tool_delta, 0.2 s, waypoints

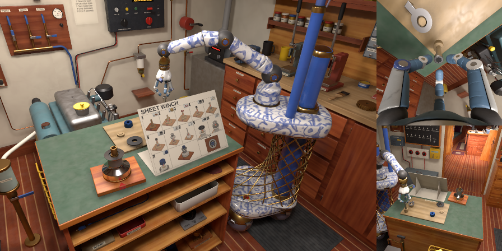R -119 647 1397, -1 100 0, -79 -1 61, 33, tips 0 -25 147, 21 12 147, -21 12 146. Base. Camera 793, 2 53 85, 100 -3 0

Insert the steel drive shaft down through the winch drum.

R500500524499500500501t500500499i500500500m501499500 B500500500
